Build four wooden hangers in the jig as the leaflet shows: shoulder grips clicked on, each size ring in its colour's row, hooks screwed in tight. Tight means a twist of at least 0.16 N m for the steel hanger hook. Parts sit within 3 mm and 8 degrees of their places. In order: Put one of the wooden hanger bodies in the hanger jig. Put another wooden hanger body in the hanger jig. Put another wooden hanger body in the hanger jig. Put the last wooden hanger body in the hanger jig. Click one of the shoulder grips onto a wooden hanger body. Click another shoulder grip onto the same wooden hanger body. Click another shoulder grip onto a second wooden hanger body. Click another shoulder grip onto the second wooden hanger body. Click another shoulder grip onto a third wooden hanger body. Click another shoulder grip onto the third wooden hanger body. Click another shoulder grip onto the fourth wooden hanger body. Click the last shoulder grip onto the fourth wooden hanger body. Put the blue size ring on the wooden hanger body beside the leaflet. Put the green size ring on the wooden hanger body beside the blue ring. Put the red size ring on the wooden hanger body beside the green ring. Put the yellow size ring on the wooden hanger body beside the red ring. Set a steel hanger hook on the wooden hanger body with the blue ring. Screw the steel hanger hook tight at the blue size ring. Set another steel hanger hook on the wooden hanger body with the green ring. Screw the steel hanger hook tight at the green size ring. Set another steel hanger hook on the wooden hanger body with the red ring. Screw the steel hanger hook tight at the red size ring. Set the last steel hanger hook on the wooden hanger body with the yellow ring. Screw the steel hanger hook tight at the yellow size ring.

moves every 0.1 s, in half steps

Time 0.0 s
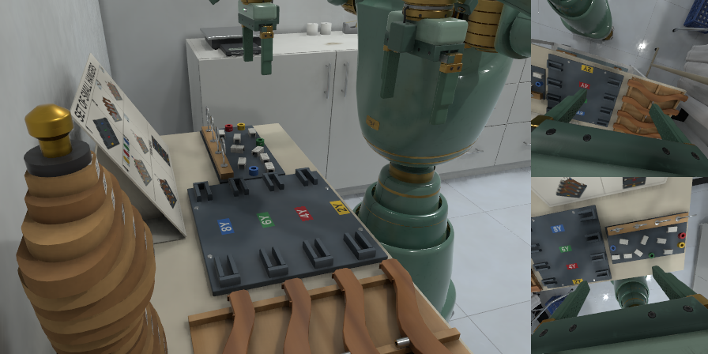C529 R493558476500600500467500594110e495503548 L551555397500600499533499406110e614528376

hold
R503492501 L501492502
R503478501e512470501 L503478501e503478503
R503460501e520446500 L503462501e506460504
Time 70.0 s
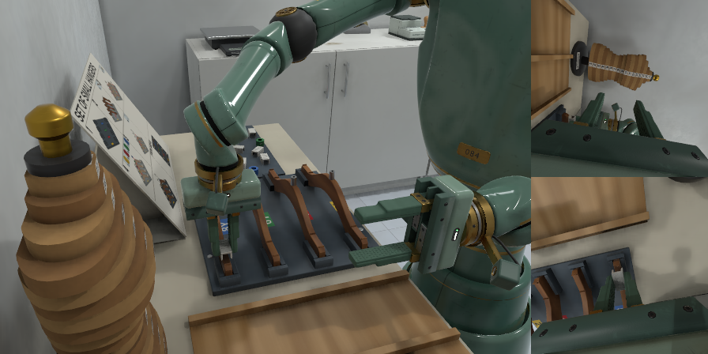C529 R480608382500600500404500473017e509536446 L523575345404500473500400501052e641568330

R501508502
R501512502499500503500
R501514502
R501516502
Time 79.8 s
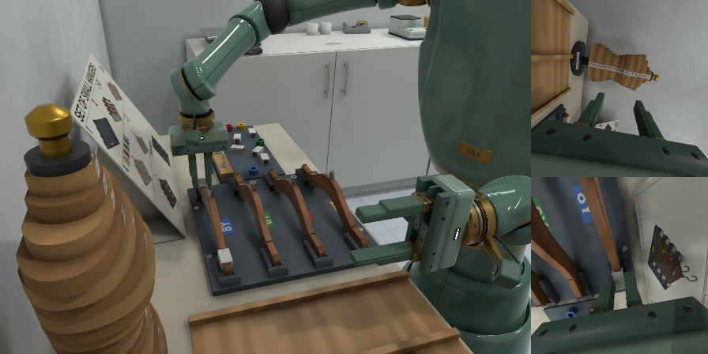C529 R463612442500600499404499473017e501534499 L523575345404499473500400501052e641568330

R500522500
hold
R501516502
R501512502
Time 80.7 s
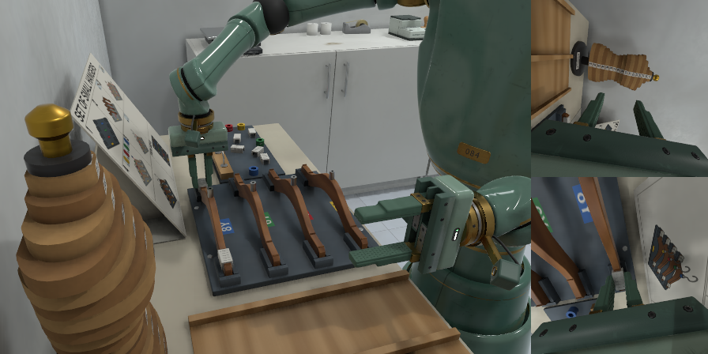C529 R463612442500600499404500473018e501534499 L523575345404500473500400501052e641568330

R500500500500500500512
hold
hold
hold
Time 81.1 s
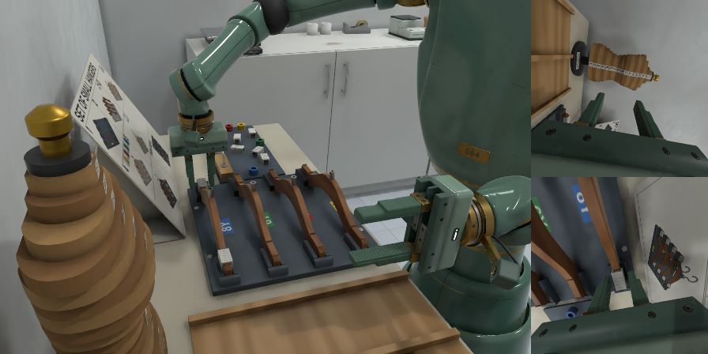C529 R463612442500600499404500473030e501534499 L523575345404500473500400501052e641568330

R503490501
R503476503
R512462516
R527450538500502500500
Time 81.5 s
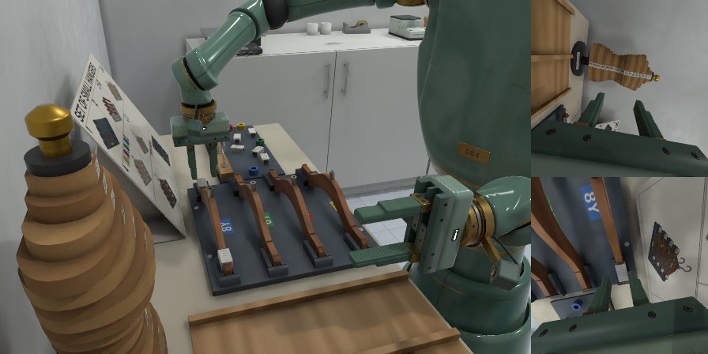C529 R465606444500600499404500473030e501531502 L523575345404500473500400501052e641568330

R543444560
R557446575502502499500
R563458583501502497500
R564474587501504497500
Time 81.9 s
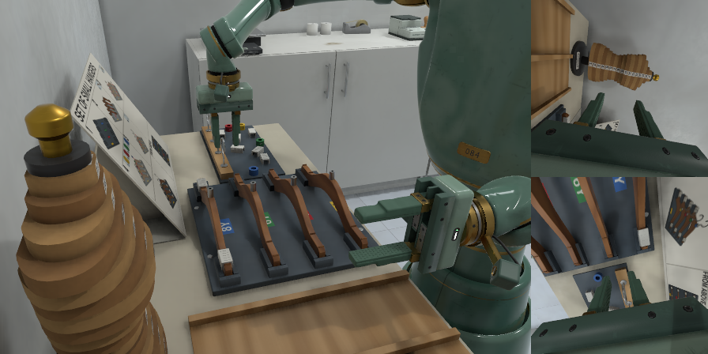C529 R476597458499600499403499475030e507524521 L523575345404500473500400501052e641568330

R564496587
R565522584501502497500
R561542580501504497500
R556554573
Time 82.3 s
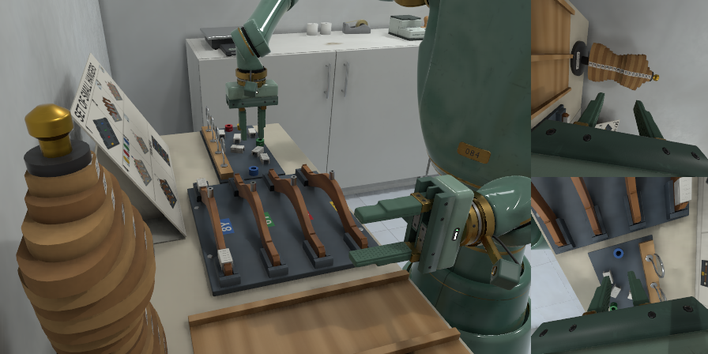C529 R491602478500600500403500478030e519519537 L523575345404500473500400501052e641568330

R545554559
R527544536500502500500
R515536517
R505524506
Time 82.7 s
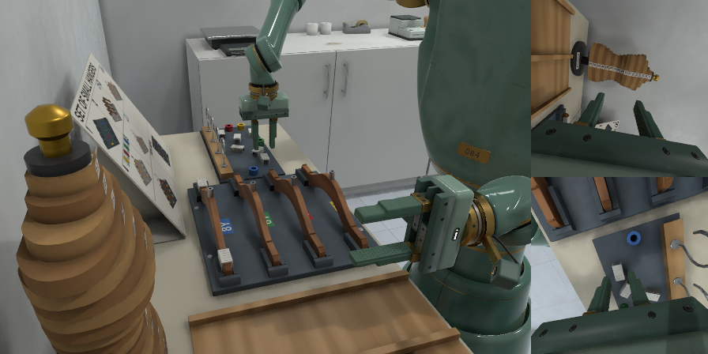C529 R496611485500600500402500479030e523518541 L523575345404500473500400501052e641568330

R503512501
hold
R500500500
R500500500
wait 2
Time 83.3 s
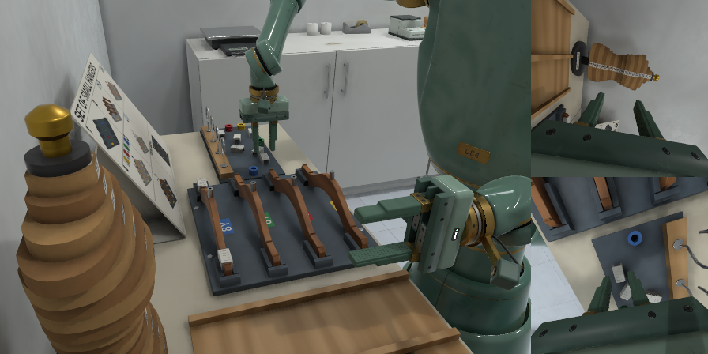C529 R497613485500600500402500479030e522519541 L523575345404500473500400501052e641568330

R501506502
R501516502
R501524502500502500500
R502526499
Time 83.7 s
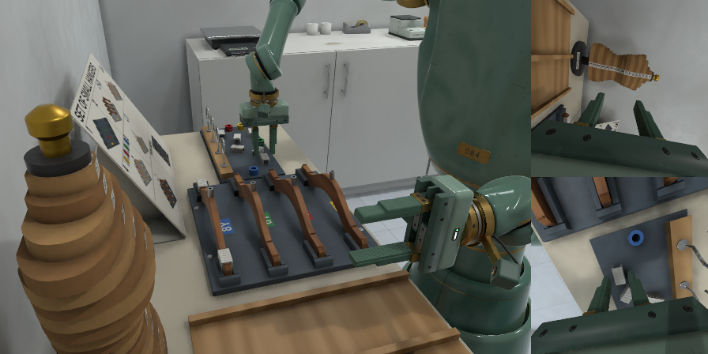C529 R497616486500600500402500479030e521520540 L523575345404500473500400501052e641568330

R502522499
R501516502
hold
R500500500
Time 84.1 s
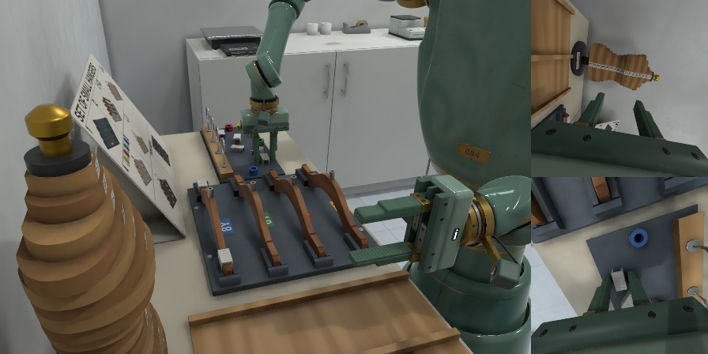C529 R497620486500600500402500479030e520521539 L523575345404500473500400501052e641568330

hold
R500500500500500500479
hold
hold
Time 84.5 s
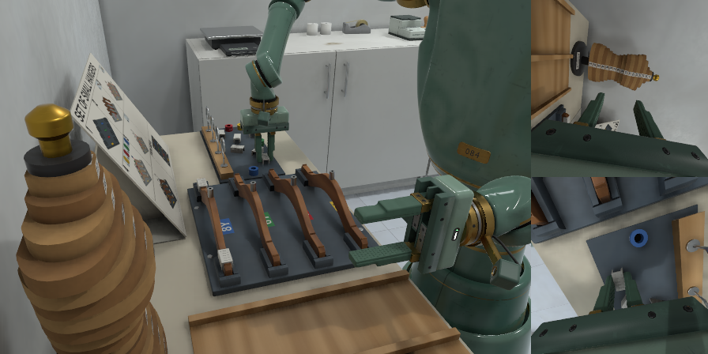C529 R497620486500600500402500479017e520522538 L523575345404500473500400501052e641568330

hold
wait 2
R499486498
R501470493
R504458470
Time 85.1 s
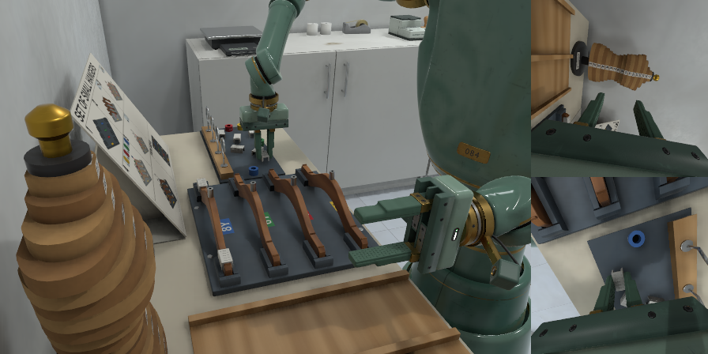C529 R497616485500600500402500479017e521520539 L523575345404500473500400501052e641568330

R505452443
R505452414500498500500
R507456396e452516443
R506460389501498502500
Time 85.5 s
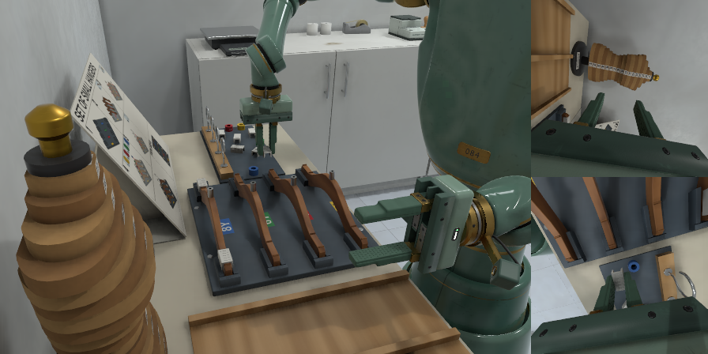C529 R498606468500600500402500479017e514523532 L523575345404500473500400501052e641568330

R505462386501498502500
R505464386500498500500
R505464386500498500500
R504466388
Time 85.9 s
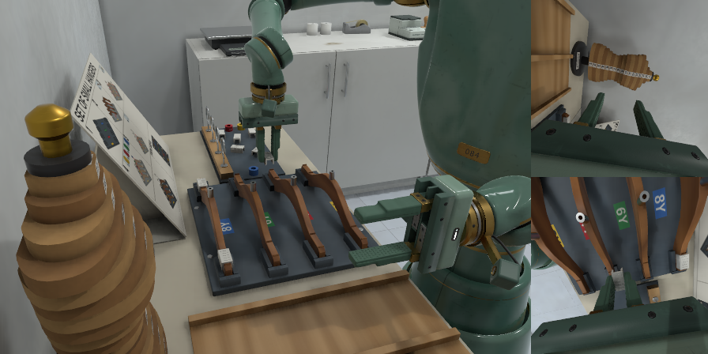C529 R498598442500600500403500477017e503526512 L523575345404500473500400501052e641568330

R504468388498498501500
R505476386498496501500
R504488384
R504508388500498500500
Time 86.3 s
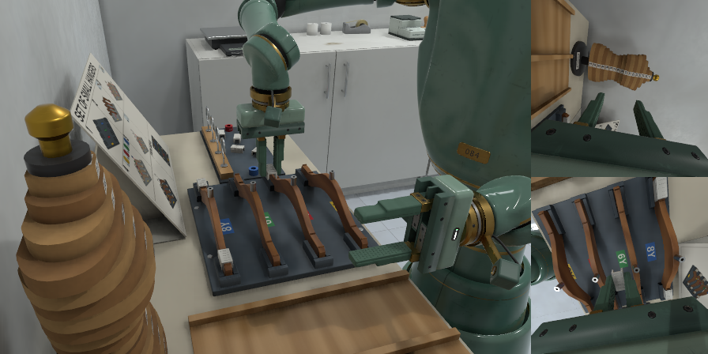C529 R499593416500600501403500475017e498527487 L523575345404500473500400501052e641568330

R503526391498498501500
R503540393
R504544403498498501500
R503544430
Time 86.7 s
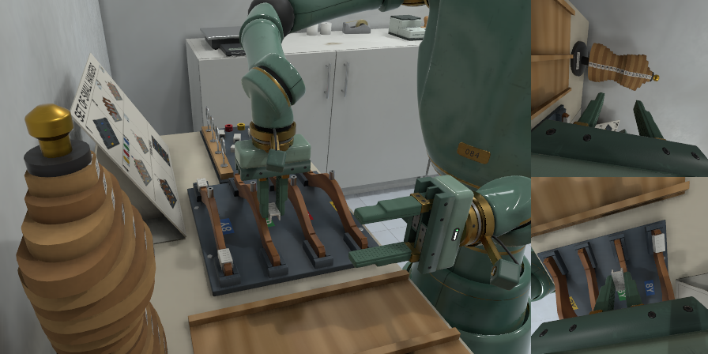C529 R500601393500600501403501474017e501532463 L523575345404500473500400501052e641568330

R501540460
R500530485
R499520498
R498510501
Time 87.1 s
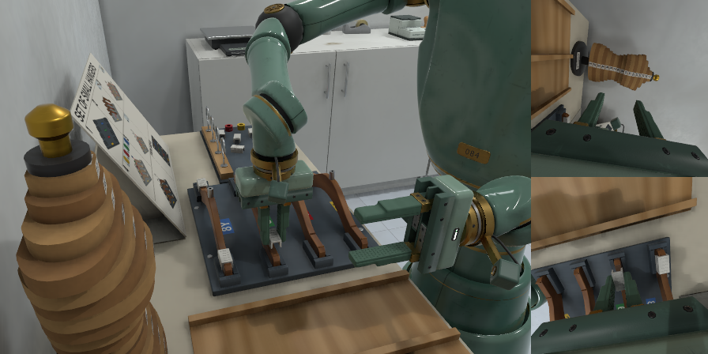C529 R500608387500600500403500474017e504537458 L523575345404500473500400501052e641568330

hold
R501500502
hold
hold
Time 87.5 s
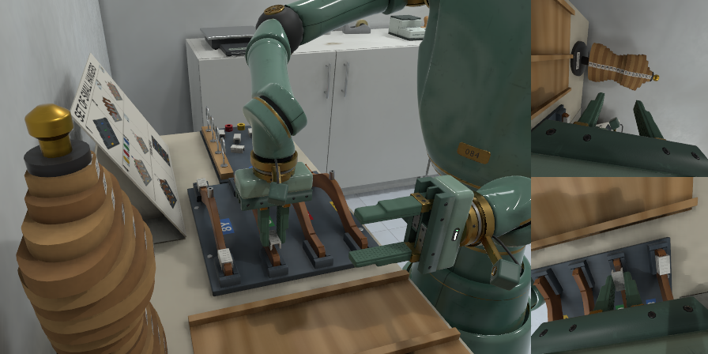C529 R500608387500600500403500474017e504537458 L523575345404500473500400501052e641568330

hold
R500502500
R500506500
R500510500498498501500
R501512502
